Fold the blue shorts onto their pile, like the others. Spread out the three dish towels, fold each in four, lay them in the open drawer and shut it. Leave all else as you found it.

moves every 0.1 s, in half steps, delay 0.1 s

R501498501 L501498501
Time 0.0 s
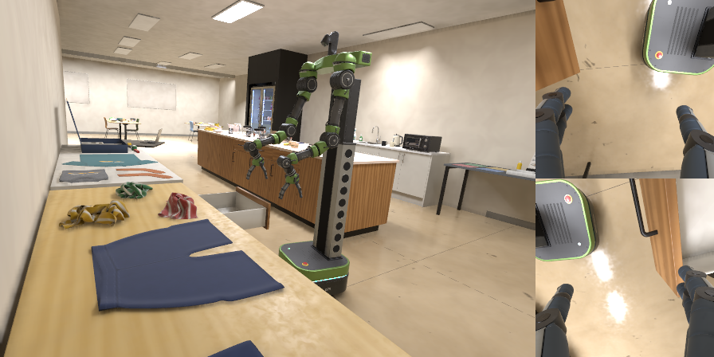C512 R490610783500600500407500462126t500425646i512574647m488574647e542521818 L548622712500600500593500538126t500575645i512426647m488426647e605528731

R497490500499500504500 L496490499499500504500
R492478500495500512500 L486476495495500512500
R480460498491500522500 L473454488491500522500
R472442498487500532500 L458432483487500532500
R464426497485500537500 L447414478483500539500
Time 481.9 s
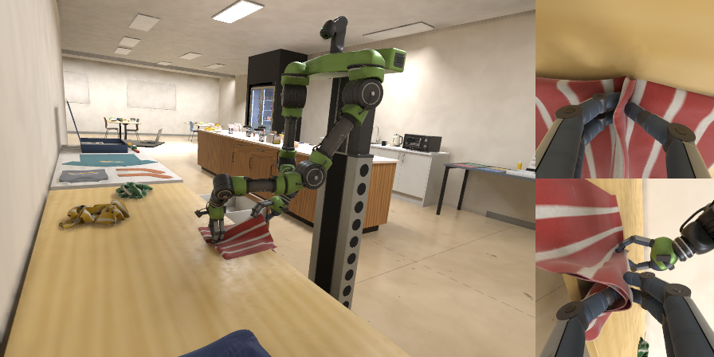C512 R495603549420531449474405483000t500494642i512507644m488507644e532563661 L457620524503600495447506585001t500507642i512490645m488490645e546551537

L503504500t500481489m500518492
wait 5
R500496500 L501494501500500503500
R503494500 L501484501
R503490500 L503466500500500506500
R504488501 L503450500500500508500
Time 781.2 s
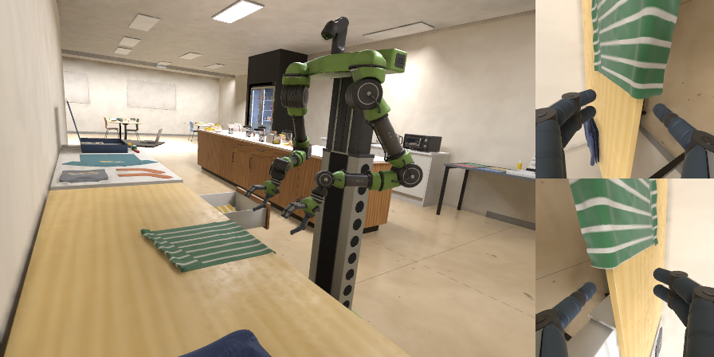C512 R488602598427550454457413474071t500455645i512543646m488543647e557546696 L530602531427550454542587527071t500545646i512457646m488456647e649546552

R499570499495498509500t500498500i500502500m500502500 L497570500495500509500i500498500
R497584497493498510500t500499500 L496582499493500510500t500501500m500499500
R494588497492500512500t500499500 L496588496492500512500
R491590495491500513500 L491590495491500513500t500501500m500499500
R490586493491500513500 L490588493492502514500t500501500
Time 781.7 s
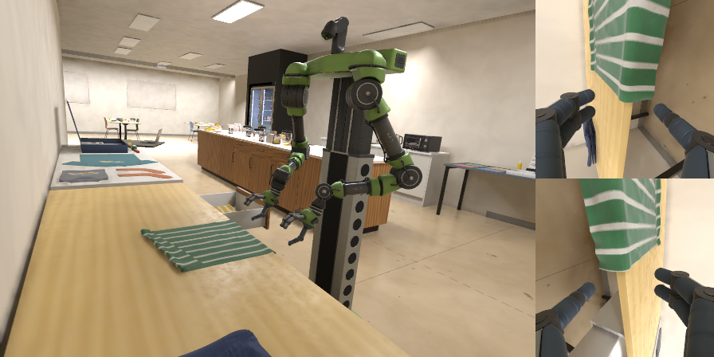C512 R488615597424544452463410476074t500454645i512545646m488545647e554547695 L529614531424544452537590523073t500546646i512455646m488455647e647547549

R490576493492500512500 L488574495493502513500
R491560495493500510500 L491560495493500510500
R494538495 L494536497496500507500
hold
hold
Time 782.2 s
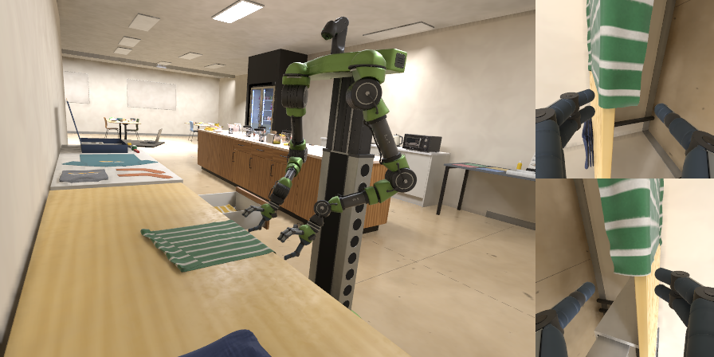C512 R486628596420535450471406481074t500454645i512545646m488545647e551550691 L527628529421535450529594519074t500547646i512455646m488455647e641551547

L500502500
hold
hold
R485504489496500504500t500496500i500504500m500504500 L490506491497500503500t500504500i500496500m500496500
R472510477495500509500 L479510481493500507500
R460516469492500512500t500494500i500506500m500506500 L472516471492500512500t500506500i500494500m500494500
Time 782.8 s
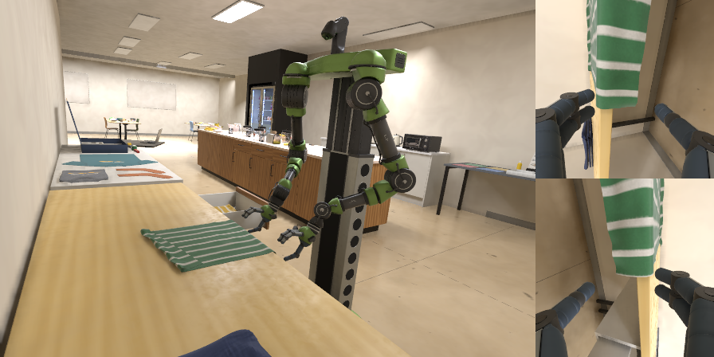C512 R485629596420534450471406482076t500453645i512546646m488546647e551551690 L527629529420534450528594518076t500547646i512454646m488454647e641551548

R456518465493500513500t500497500i500503500m500503500 L467516467492500512500t500504500
R455514464493500510500t500496500i500504500m500504500 L465514468493500510500t500504500i500496500m500496500
R453510465495500509500t500497500i500504500m500504500 L462508468495500509500t500503500i500497500m500497500
R453504468t500497500m500503500 L459504468
R453500468t500498500m500502500 L458502469t500502500i500498500m500498500
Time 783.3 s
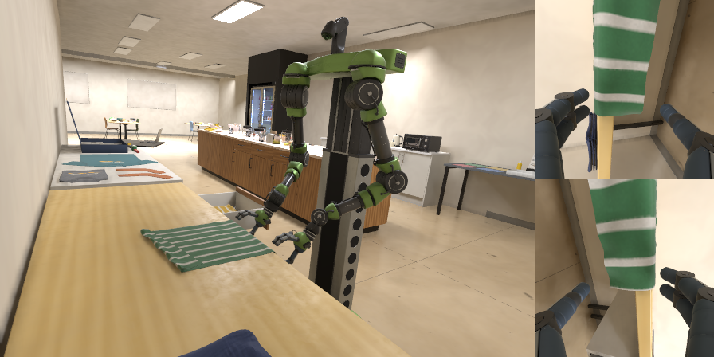C512 R476632588418525449479403487090t500446645i512553646m488553647e552556679 L520632523418525449521597513090t500554646i512447647m488447647e633555556

R455498469 L455498469
R453498471t500501500i500499500m500500499 L456498471t500499500m500500499
R461496475t500501500i500499500m500499500 L461494475t500499500
R468492482t500503500i500497500m500497500 L469494480t500497500i500503500m500503500
R481488488t500506501i500495501m500495501 L481488488t500497500i500504500
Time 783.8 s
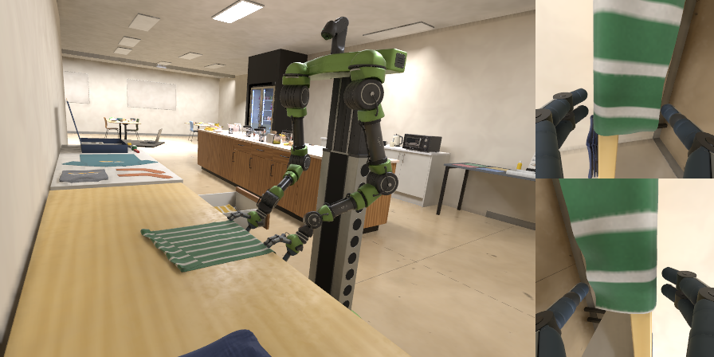C512 R467632583418524449480403487091t500446645i512553646m488553646e552559671 L511632517418524448520597513091t500555646i512446647m488447646e626558559

R493484496t500503500i500496500m500496500 L493486496t500489500i500510500m500509500
R503484500t500505500i500496500m500496500 L501484501t500499500i500501500m500501500
R509486505t500513499i500490500m500490500 L509486505t500491500i500508500m500508500
R516490509t500501500i500499500m500499500 L513488509t500498500i500503500m500503500
R522492515t500509500i500491500m500492500 L519492512t500493500i500506500m500506500
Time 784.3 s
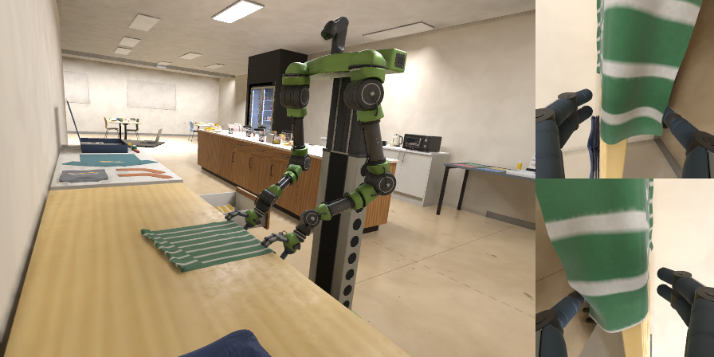C512 R466629582418524449479403487076t500454646i512547647m488547647e552559671 L510629516418524448520597513078t500548646i512453647m488452647e626558559

R525494517t500501500i500497500m500497500 L522494515t500498500i500503500m500503500
R525494517t500507500i500496500m500496500 L522494515t500494499i500505500m500505500
R525494517t500501500i500498500m500497500 L522496515t500484498i500513499m500513499
R525494514t500506499i500495499m500495499 L523494513t500495500i500505500m500505500
R523494513t500515497i500487498m500488498 L519494512t500497500i500503500m500503500
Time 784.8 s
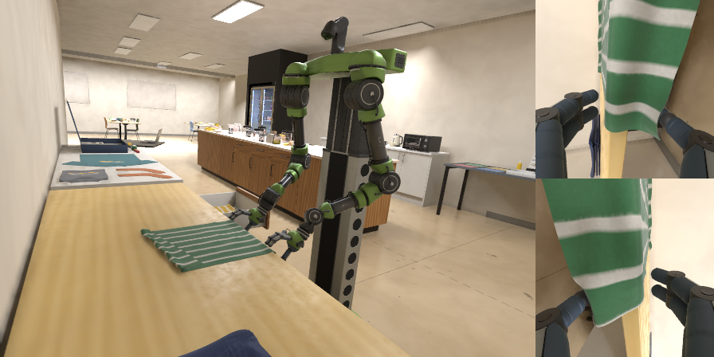C512 R470628585418524449479403487063t500461646i512541647m488541647e553557676 L514628519418524448521597513058t500537645i512462646m488462646e631556558

R520494513t500504500i500495500m500495500 L517492511i500502500m500502500
R520492513t500501501 L516494509t500496500
R519492512t500505500i500496500m500495500 L516494509t500497500i500503500m500503500
R519494512t500501500i500499500m500499500 L515494511t500496500i500503500m500503500
R519494512t500509498i500493499m500493499 L515492511t500487497i500511498m500511498
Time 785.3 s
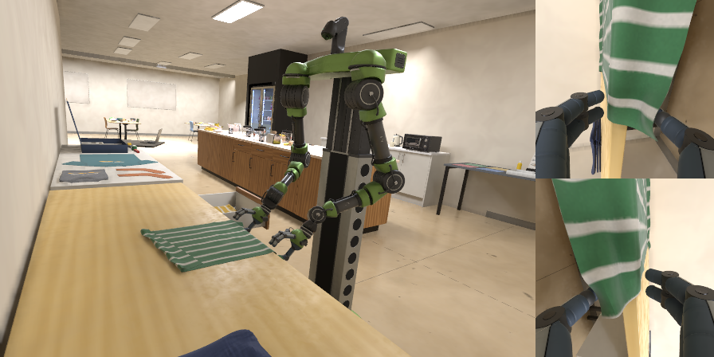C512 R475627587418524449480403487047t500469645i512533646m488533646e553555680 L517627521418524448520597513048t500532645i512467646m488467646e634555557

Rt500498501i500499501m500499501 L512494508t500498500i500502500m500502500
Rt500497501 Lt500503501
Lm500497501
hold
hold
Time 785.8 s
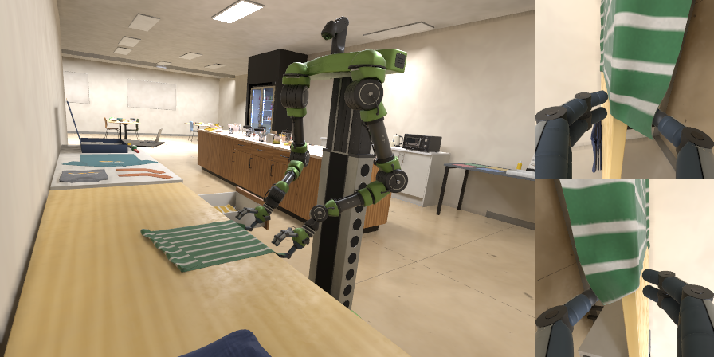C512 R477626589418524449480403487043t500470646i512530647m488530647e552554683 L520626522418524448520597513042t500530645i512471646m488470646e637553556

hold
hold
hold
hold
R501496501t500501500i500499500m500499500 L501496501t500498500i500502500m500502500
R504494501t500505499i500495499m500495499 L504494501t500495499i500503500m500503500
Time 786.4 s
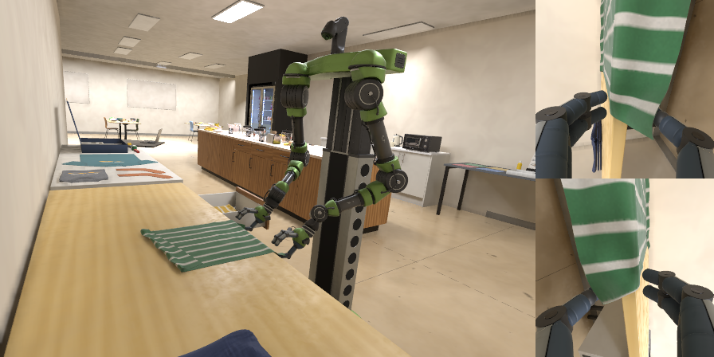C512 R477626589418524449480403487044t500469646i512530647m488530647e552554683 L520626522418524448520597513043t500531646i512470646m488470646e637553556

R507490504t500503500i500496500m500496500 L507490504t500497500
R509490502t500506499i500495499m500494499 L507490504t500495499i500503500m500503500
R509488502t500515496i500488497m500488497 L507490504t500487496i500510498m500510498
R507490501t500504500i500495500m500495500 L507490504t500496500i500504500m500504500
R506490503t500501501i500497501m500498501 L507490504t500498502i500504501m500504501
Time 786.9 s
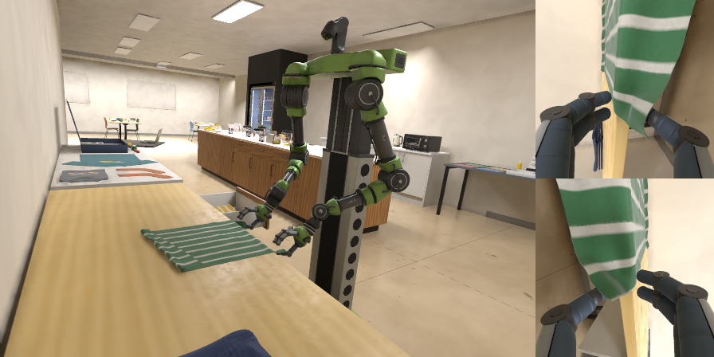C512 R478624589418524449479403487021t500482643i512520645m488519645e552553685 L521624523418524448520597513024t500520643i512478645m488478645e638552555

R506492503t500502500i500498500m500498500 L506490503t500501501i500500501m500500501
R506492503t500501501i500498500m500498500 L506490503t500490497i500508498m500509498
R504492501t500504499i500496499m500496499 L506492503t500495500i500505500m500505500
R503492503t500512496i500490497m500490497 L506494503t500498501m500504500
R503492503t500500501i500500501m500500501 L503494503t500502502i500499501m500499501
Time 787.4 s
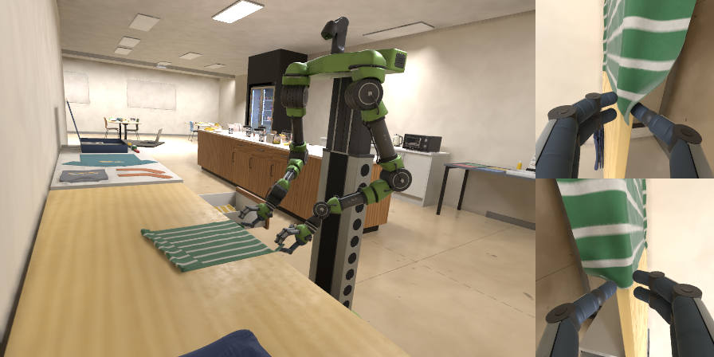C512 R479623590418524449480403487013t500485643i512515645m488515645e551553687 L522623524418524448520597513015t500516645i512483646m488483646e640552554

Rt500507498i500495499m500495499 Lt500494498i500505499m500505499
Rt500496503i500502502m500502502 Lt500500501i500502500m500501500
Rt500505499i500496499m500496499 Lt500496499i500504499m500503499
Rt500498502i500500501m500500501 Lt500500501i500501501m500502501
R501500501t500502500i500498500m500498500 L501500501t500497499i500502500m500502500
Rt500507497i500494498m500494498 Lt500491497i500507498m500507498
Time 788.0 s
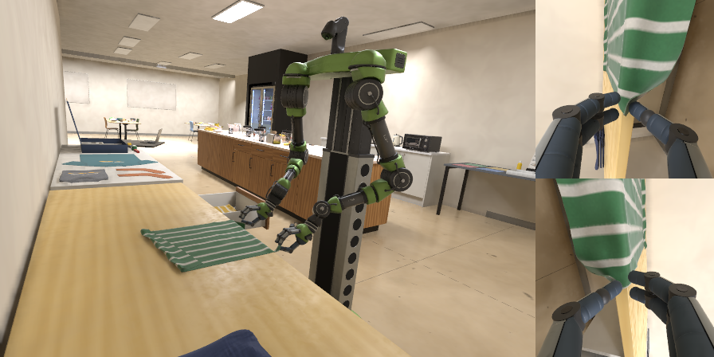C512 R480622590418524449480403487008t500488644i512513646m488513646e551552687 L522622524418524448520597513010t500513645i512486646m488487646e640551554

Rt500501500i500499500m500499500 Lt500499500i500502500m500501500
Rt500496501i500502501m500502501 Lt500503502i500499501m500499501
Rt500497503i500501502m500501502 Lt500503502i500499501m500499501
Rt500502500i500499500m500499500 L503500500t500496499i500503499m500503499
R501500501t500501501i500499501m500499501 Lt500488495i500509497m500509497
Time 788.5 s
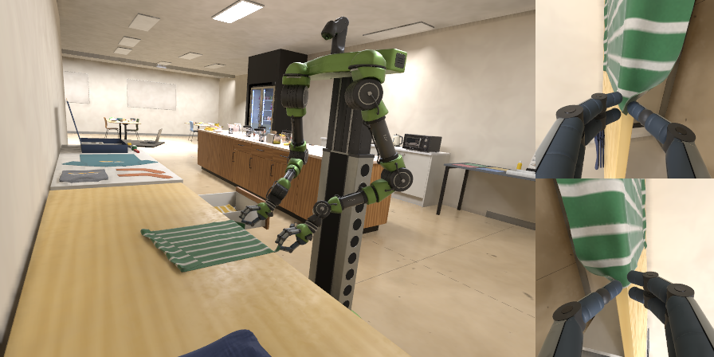C512 R480622590418524449480403487007t500488645i512512646m488512646e551552687 L522622524418524448520597513006t500512645i512488646m488488646e641551554

Rt500505498i500495499m500495499 Lt500501500i500499500m500499500
Rt500499501i500500501m500500501 L500498500t500499500i500501500m500501500
Lt500496499i500504499m500504499
Rt500502501i500497500m500497500 Lt500492497i500506498m500506498
Rt500505500i500495500m500495500 L501500501t500485492i500512495m500512495
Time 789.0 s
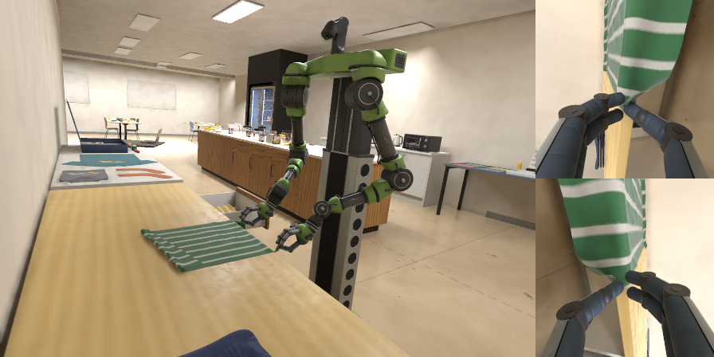C512 R480622590418524449480403487003t500490645i512510647m488510647e551552688 L523622524418524448520597513000t500506643i512493645m488493645e641551554

R503498500i500495500m500494500 Lt500479487i500518491m500516492
Rt500505500i500495500m500495500 Li500519491
Rt500505500i500495500m500494500
R500500500t500503499i500497499m500496499 Lt500481488
Rt500513493i500489495m500489495
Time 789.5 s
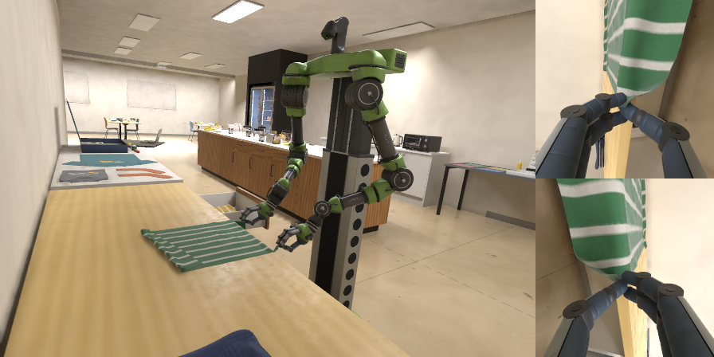C512 R480622590418524449480403487000t500495646i512504648m488504648e551552688 L523622524418524448520597513000t500503642i512494645m488499643e641551554

Rt500522487i500481491m500481490
Rt500528482i500477487m500477487
Rt500526483m500478487
hold
hold
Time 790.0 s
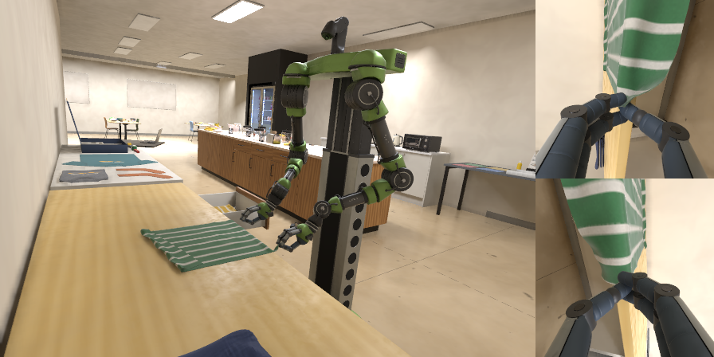C512 R480622590418524449480403487000t500500643i512500646m488500646e551552688 L523622524418524448520597513000t500503642i512494645m488499643e641551554

Rt500494502i500504501m500504501
hold
hold
Rt500501500i500499499m500499499
Rt500502499i500497498m500498498
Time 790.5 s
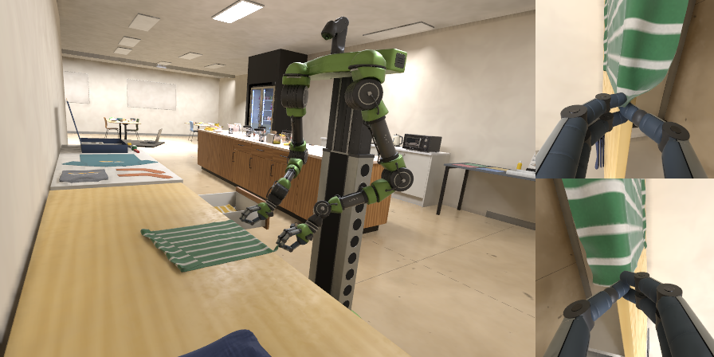C512 R480622590418524449480403487000t500497644i512503646m488503647e551552688 L523622524418524448520597513000t500503642i512494645m488499643e641551554

Rt500500499i500499499m500500499
Rt500498501i500501500m500501500
Rt500498501
Rt500499500
Rt500498500
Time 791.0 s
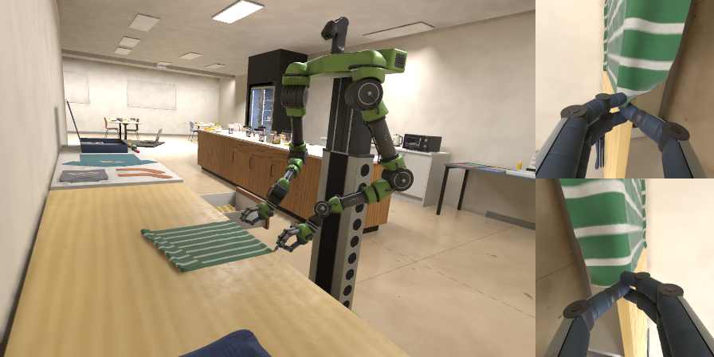C512 R480622590418524449480403487000t500497644i512503646m488503646e551552688 L523622524418524448520597513000t500503642i512494645m488499643e641551554

hold
Rt500499500
Rt500498501i500501500m500501500 Lt500483490i500516492m500511494
R501500501t500494501i500505500m500505500 L499502499t500493497i500508497m500503499
R504500501t500488502i500511501m500511501 Lt500508502i500496500m500491502
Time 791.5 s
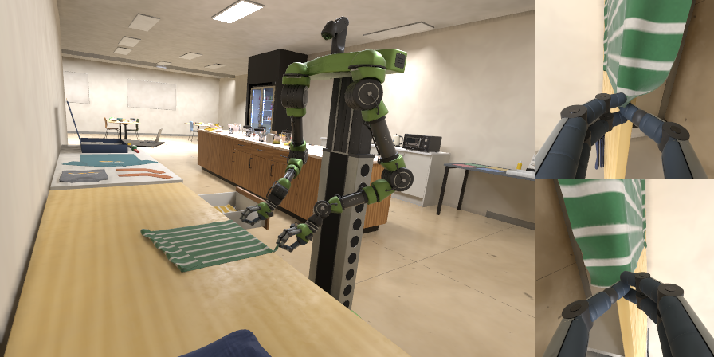C512 R480622590418524449480403487000t500497643i512503646m488503646e551552688 L523622524418524448520597513000t500503642i512494645m488498643e641551554

R506502503t500485502i500513501m500514501 L497504497t500513503i500492501m500487503
R506502503t500490501m500510501 L497504497t500517504i500488502m500487503
R506502503t500492500i500508500m500508500 L497504497t500512502m500490501
Rt500493500i500508500m500507500 L497504497t500508501i500492501m500492501
R506500503 L499504499t500504500i500495500m500494500
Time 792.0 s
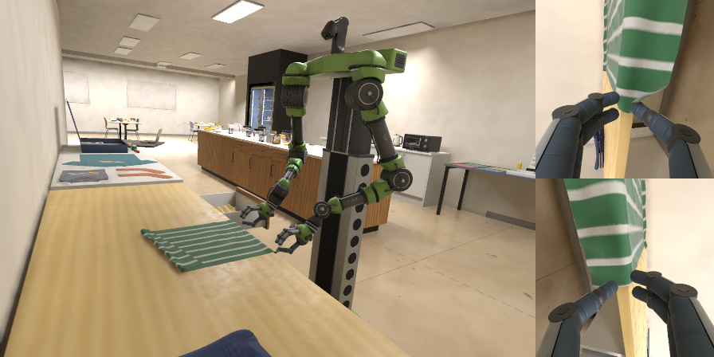C512 R481622591418524449479403487018t500482645i512516647m488517647e550552689 L522623524418524448520597513017t500519646i512483647m488485646e640551554

R506500503t500494500i500507500m500507500 L497506500t500506500i500493500m500493501
R506502503m500505500 L497506500i500495500m500494500
R504504504t500494500i500506500m500507500 L499506501t500506500i500494500m500493500
R507506504497500503500m500504500 L503506503497500503500i500495500
R510510507497500506500t500494500i500506500m500506500 L507508507497500506500t500506500i500493500m500493500
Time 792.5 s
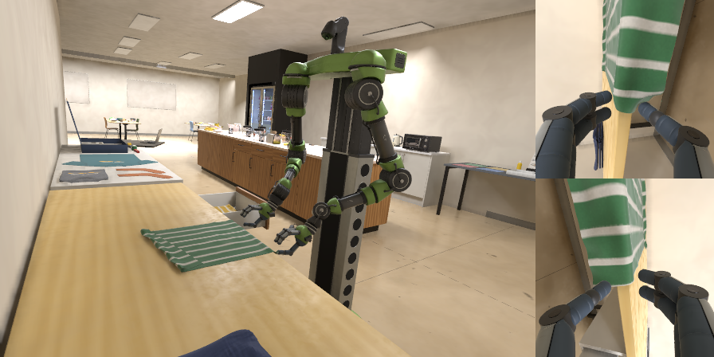C512 R482623591418524449480403487038t500472645i512527647m488527647e549552690 L522624524418524448520597513036t500527646i512474647m488474647e639552554

R513512507496500507500 L513510509495500509500
R513514507495500509500t500494500i500506500m500506500 L518512513495500509500t500506500i500494500m500494500
R513514507493500510500 L519512515493500510500t500505500m500495500
R513516507493500510500t500493500i500507500m500507500 L518512516495500509500t500507500i500494500m500493500
R513516507493500510500i500505500 L518512516493500510500i500495500
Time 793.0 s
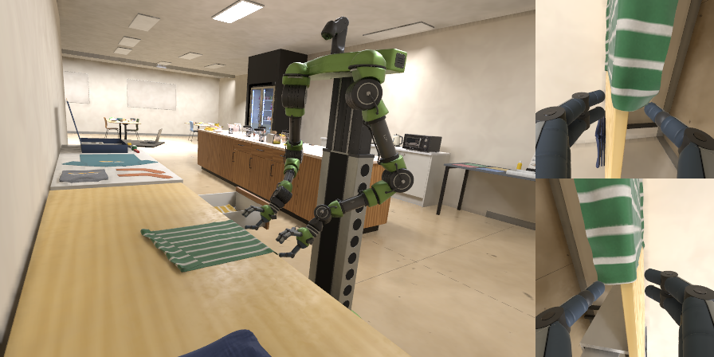C512 R484625592417519448484402490051t500465645i512533647m488533647e544552691 L524625525417519448516598510050t500534646i512467647m488467647e640551550

R513516507493500510500t500493500i500507500m500507500 L516512515493500510500t500506500i500493500m500494500
R512516505493500510500 L516512515493500510500t500505500m500495500
R510516504493500510500t500494500i500507500m500507500 L513514512493500510500t500507500i500493500m500493500
R507518501492500512500 L510516509492500512500
R504520501492500512500t500493500i500507500m500507500 L507518507492500512500t500507500i500493500m500493500
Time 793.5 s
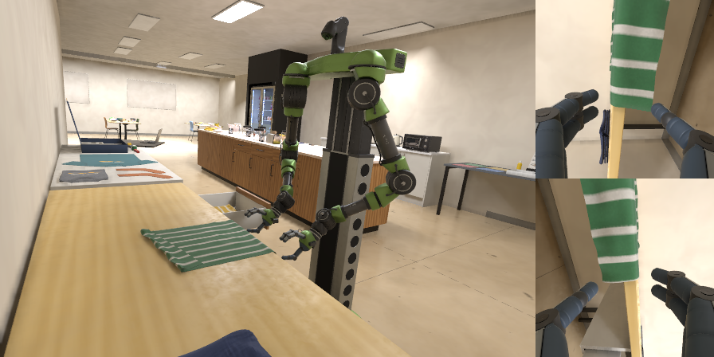C512 R487628594415510447492400495070t500456645i512543647m488543647e536553690 L528628529416510447508600505070t500544646i512457647m488457647e638552539

R503520500492500512500t500495500 L505520507491500513500
R503520500492500512500t500493500i500507500m500506500 L502520507492500514500t500506500i500493500m500493500
R501520499491500513500 L502520507492500514500
R503516500492500512500i500503500 L502516507493500510500
R501510499 L502510504496500507500
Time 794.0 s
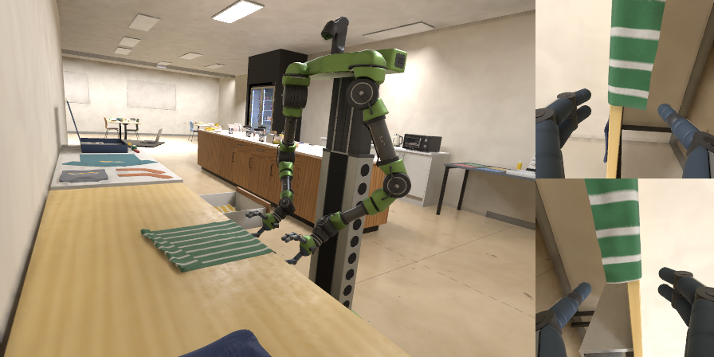C512 R487631594415501447499400500086t500448645i512551647m488550647e532555686 L528631530415500447500600500085t500552646i512449647m488449647e632554535

hold
hold
hold
hold
hold
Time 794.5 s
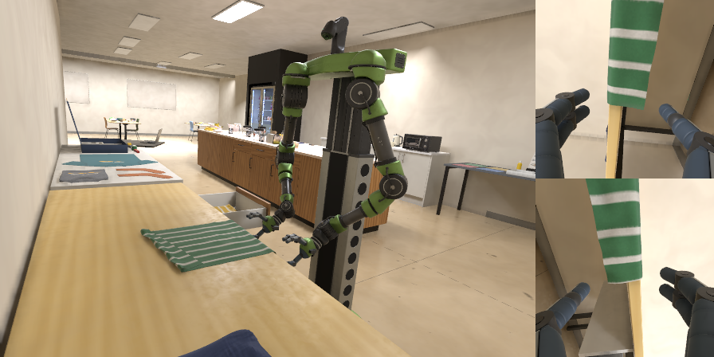C512 R487633593415496447503400502087t500447645i512552647m488551647e531556684 L529633530415497447497600498087t500553646i512448647m488448647e630555533

hold
hold
hold
hold
hold
R483500489 L482500487t500501500
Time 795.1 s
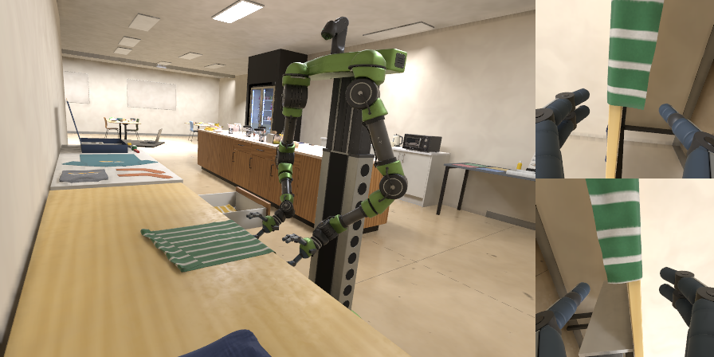C512 R487633593415496447503400502087t500447645i512552647m488551647e531556684 L529633530415497447497600498087t500553646i512448647m488448647e630555533

R464500478 L465500473t500502500i500498500m500499500
R449500467 L452500461
R442500463 L446500456m500498500
R440500462 L444502454
R440498462t500501500 L444502454t500501500i500499500m500499500
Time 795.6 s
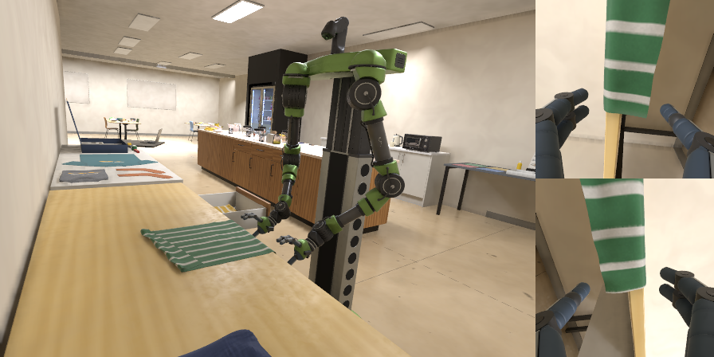C512 R479633588415496447503400502087t500447645i512552647m488551647e543558678 L520633524415496447497600498090t500554646i512447647m488447647e629557549

R448496468t500505500i500497500m500498500 L452500461t500497500i500502500m500503500
R458494475t500504500 L462496468t500498500m500502500
R474492484t500506500i500495500m500496500 L477492481t500495500i500503500m500503500
R487488491t500514500i500489500m500489500 L488486489t500486500i500510500m500511500
R496484496t500501500i500499500m500500499 L496484496t500497500i500504500m500504500
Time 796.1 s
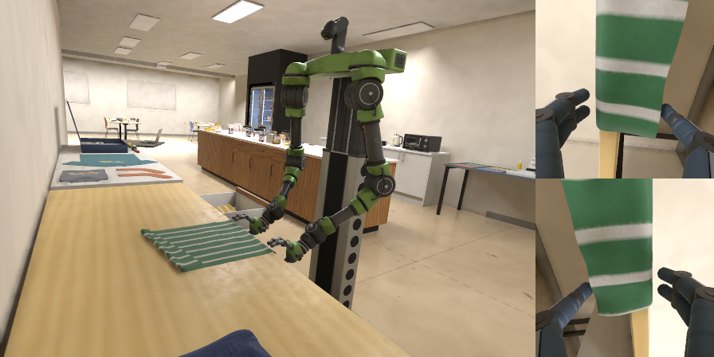C512 R471632583415496447503400502078t500453645i512548647m488548647e546559672 L513632518415496447497600498084t500550646i512449647m488449647e624559555

R500484500t500509499i500493499m500493499 L500484500t500498500m500502500
R501486501t500498500i500499500m500499500 L501486501i500501500m500501500
R504488504t500501500i500497500m500496500 L504490501t500497500i500503500m500504500
R506492505m500498500 L506492503i500504500
R510496507t500503500i500496500m500496500 L509496505i500502500m500502500
